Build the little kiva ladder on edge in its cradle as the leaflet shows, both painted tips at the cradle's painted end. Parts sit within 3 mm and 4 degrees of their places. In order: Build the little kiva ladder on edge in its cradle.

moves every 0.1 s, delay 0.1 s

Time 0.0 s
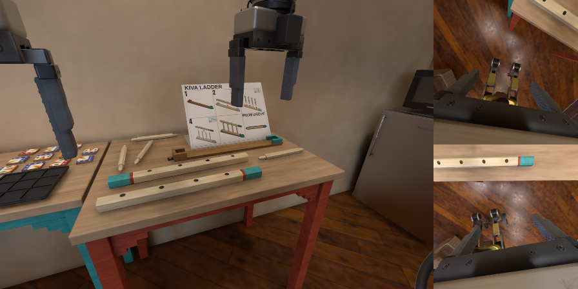C523 R520512336500600500584500554110e578480299 L450518285500600500584500554110e413476224 E468523

hold
R500499500 L500499500
R500495500e500495500 L500495500e500495500
R500489500e500489500 L500489500e500489500
R500485500e500484500 L500485500e500484500
R500481500e500481500 L500481500e500481500
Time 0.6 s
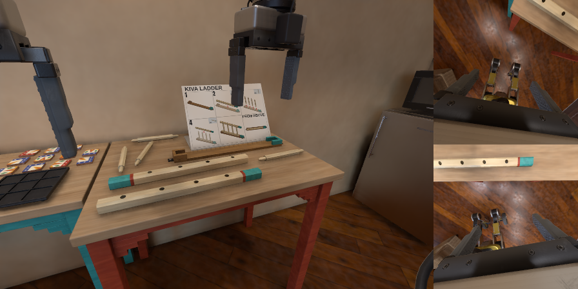C523 R520512336500600500584500554110e578479298 L450517285500600500584500554110e414475224 E468523

R500477500e499479500 L500477500e501479500
R500474500e498478499 L500474500e501479500
R500477500e499479499 L500477500e501480500
R500480500e500480500 L500480500e500480500
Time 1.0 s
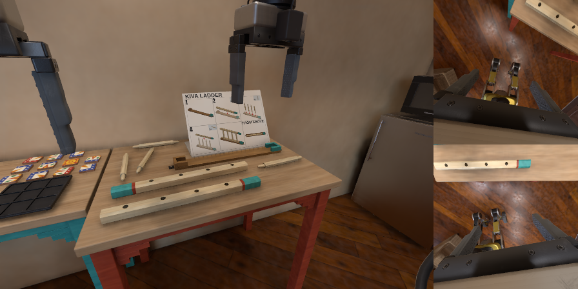C523 R520510336500600500584500554110e577478298 L450516285500600500584500554110e414475224 E468523

R500481500e501480500 L500481500e500480500
R500480500e500480500 L500480500e500480500
R500480500e500480500 L500481500e500480500
R500480500e500480500 L500480500e500480500
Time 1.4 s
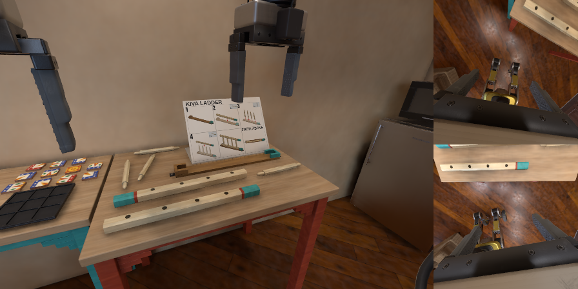C523 R520510336500600500584500554110e577479298 L450516285500600500584500554110e414476224 E468523

R500481500e500480500 L500480500e500480500
R500481500e501481500 L500481500e499480500
R500480500e500480501 L500480500e500480500
R500479500e500480500 L500479500e500480500
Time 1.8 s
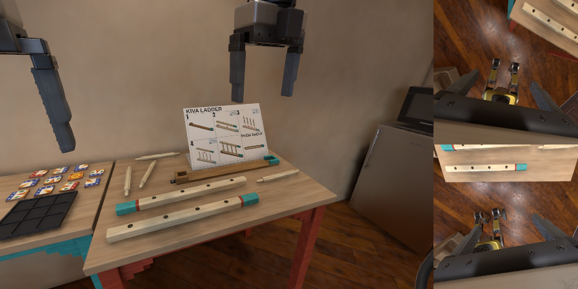C523 R520510336500600500584500554110e577478298 L450516285500600500584500554110e414475224 E468523

R500481500e500480500 L500480500e500480500
R500481500e500480500 L500481500e500480500
R500480500e500480500 L500481500e500480500
R500480500e500480500 L500481500e500480500
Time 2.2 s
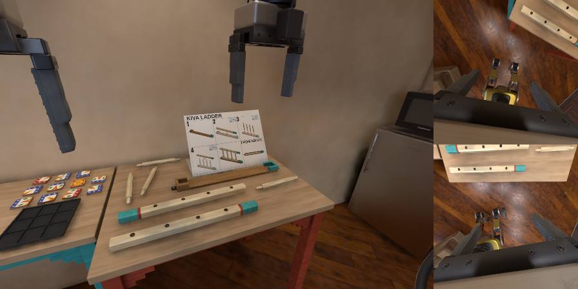C523 R520510336500600500584500554110e577480298 L450516285500600500584500554110e414476224 E468523

R500480500e500480500 L500480500e500480500
R500481500e500480500 L500480500e500480500
R500480500e500480500 L500479500e500480500
R500480500e500480500 L500480500e500480500
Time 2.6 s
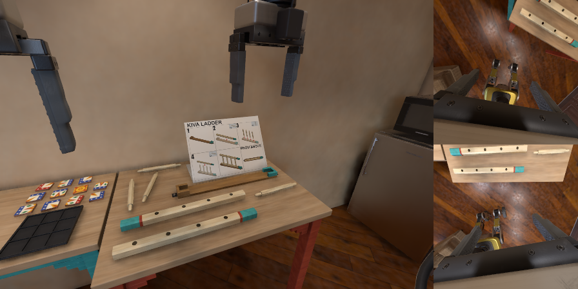C523 R520510336500600500584500554110e577478298 L450516285500600500584500554110e414475224 E468523

R500482500e501481501 L500482500e499480500
R500486500e502482501 L500486500e498481500
R500491500e502487501 L500491500e498486500
R500496500 L500496500
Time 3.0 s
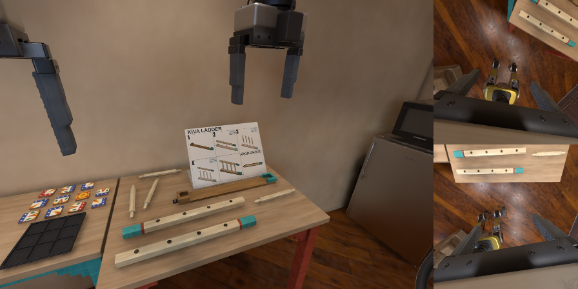C523 R520512336500600500584500554110e578480299 L450517285500600500584500554110e413475224 E468523

hold
hold
hold
hold
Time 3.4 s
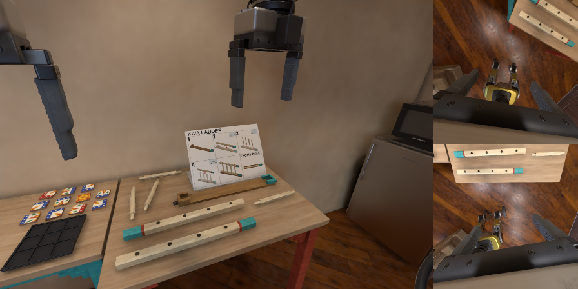C523 R520512336500600500584500554110e578480299 L450518285500600500584500554110e413476224 E468523

R500499500 B502500496
B506500489
B511500480
B515500471
B520499462
